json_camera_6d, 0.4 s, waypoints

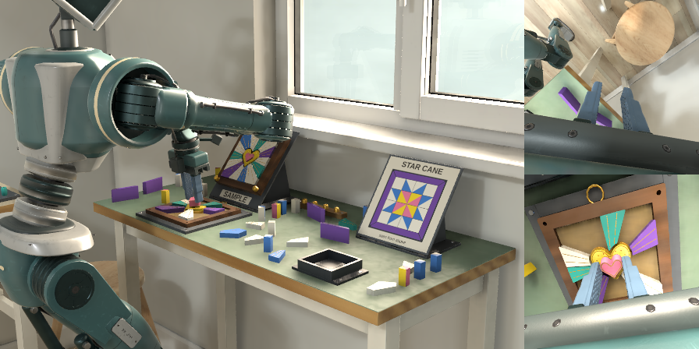R -174 55 1908, 11 94 33, 67 17 -73, 29. L -488 -104 2137, 2 97 24, 18 -24 95, 28. Base. Camera 572, -2 -97 -25
{"right": {"position": [-0.174, 0.055, 1.908], "rotation": [0.737, -0.299, 0.605, 0.666, 0.174, -0.725], "gripper": 0.029}, "left": {"position": [-0.488, -0.104, 2.137], "rotation": [-0.984, -0.024, 0.178, 0.179, -0.239, 0.954], "gripper": 0.028}, "base": [0.000, 0.000, 0.000]}

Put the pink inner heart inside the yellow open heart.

{"right": {"position": [-0.174, 0.059, 1.909], "rotation": [0.738, -0.299, 0.605, 0.666, 0.174, -0.725], "gripper": 0.025}, "left": {"position": [-0.488, -0.104, 2.137], "rotation": [-0.984, -0.024, 0.178, 0.179, -0.239, 0.954], "gripper": 0.028}, "base": [-0.001, 0.000, 0.000]}
